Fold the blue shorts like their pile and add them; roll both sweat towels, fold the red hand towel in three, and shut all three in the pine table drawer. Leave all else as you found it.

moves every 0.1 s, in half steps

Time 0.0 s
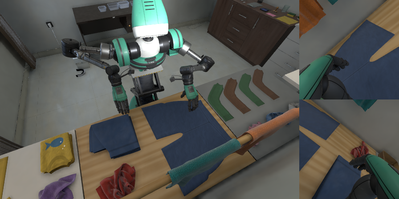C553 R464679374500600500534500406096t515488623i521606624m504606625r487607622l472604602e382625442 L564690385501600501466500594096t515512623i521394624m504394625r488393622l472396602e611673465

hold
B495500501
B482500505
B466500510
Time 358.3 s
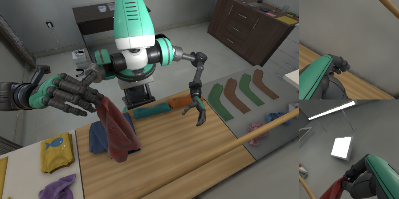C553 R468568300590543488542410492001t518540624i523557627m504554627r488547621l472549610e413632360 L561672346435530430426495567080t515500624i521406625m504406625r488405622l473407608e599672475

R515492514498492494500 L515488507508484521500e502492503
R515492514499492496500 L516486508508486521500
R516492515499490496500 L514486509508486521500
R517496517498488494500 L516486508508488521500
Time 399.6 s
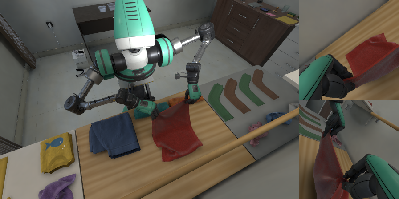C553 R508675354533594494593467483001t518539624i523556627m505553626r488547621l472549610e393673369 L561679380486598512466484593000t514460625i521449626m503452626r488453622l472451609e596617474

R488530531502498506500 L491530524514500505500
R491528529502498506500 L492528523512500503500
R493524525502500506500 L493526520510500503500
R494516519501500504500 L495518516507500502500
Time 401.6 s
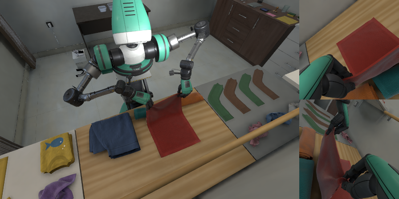C553 R501683375527596496595473483001t518538624i523556627m505552626r488547621l472549610e386674385 L554688399482596523467472590000t514460625i521449626m503452626r488453622l472451609e591619488

hold
hold
hold
hold
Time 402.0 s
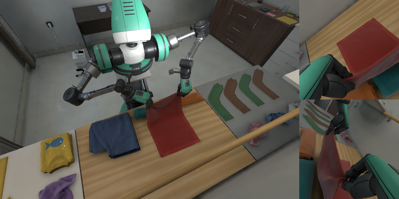C553 R500682377527596495595473483001t518538624i523556627m505552626r488547621l472549610e386674385 L553687401482596522467473590000t514460625i521449626m503452626r488453622l472451609e591619488

hold
hold
hold
R498506501 L501506502
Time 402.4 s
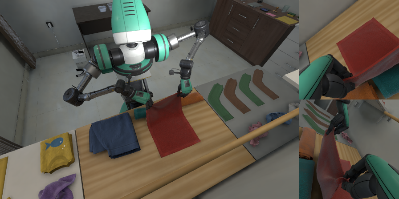C553 R500683376527596495595473483001t518538624i523556627m505552626r488547621l472549610e386674385 L553687401482596522467473590000t514460625i521449626m503452626r488453622l472451609e591619488

R500518500499498498500 L503518500503500500500
R502530499500496497500 L504528499506500501500
R500536497499496496500 L506534498507500502500
R499538496499496496500 L508536497507500502500
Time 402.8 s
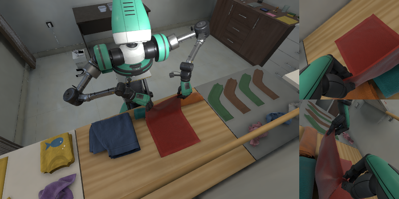C553 R500688376529596496595471485001t518539624i523556627m505552626r488547621l472549610e384676387 L554693401481595525467469589000t514460625i521449626m503452626r488453622l472451609e592619486

R500538497500494497500 L508536497507500502500
R500538497499494498500 L508534497
R501538494499494498500 L508534497504500502500
R501538492500494497500 L508534494506500501500
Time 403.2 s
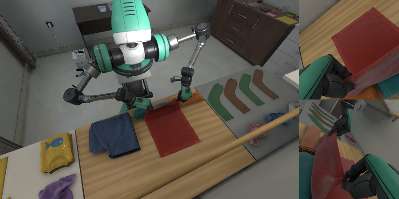C553 R501697375531595496595469490001t518539624i523556627m505553626r488547621l472549610e382679389 L555700400480593529467465588000t514460625i521449626m503452626r488453622l472451609e592619481

R503536488500494497500 L510532490504500502500
R504538485499494498500 L511532487504500502500
R505536484499494498500 L511532484504500502500
R505536484500496497500 L511532484504500502500
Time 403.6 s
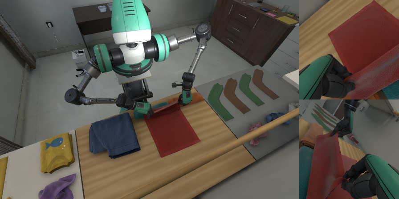C553 R502704372532595498594467494001t518539624i523556627m505553626r488547621l472549610e382681391 L557707398479592533468462587000t514460625i521449626m503452626r488453622l472451609e591619475

R504534482500496497500 L513530483504500502500
R506534481499494498500 L513530483504500502500
R505534479499494498500 L514528482506500501500
R506532478500494497500 L515528479506500501500
